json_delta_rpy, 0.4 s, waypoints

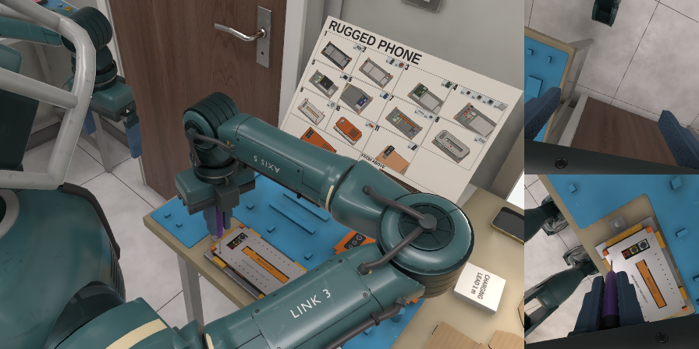R 324 -37 944, 1 0 -100, 97 -26 1, 14. L 305 231 982, 0 1 -100, -18 98 1, 110. Base. Camera 15 -400 1495, 55 49 -68, 68 -73 3

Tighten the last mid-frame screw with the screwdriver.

{"right": {"position": {"x": -0.7, "y": -0.6, "z": 8.7}, "rotation": {"roll": -0.1, "pitch": 0.0, "yaw": -1.4}, "grip": 0.00}, "left": {"position": {"x": 0.2, "y": 0.0, "z": 0.1}}, "base": {"forward": 0.0, "left": 0.1, "turn_left": 0.0}}
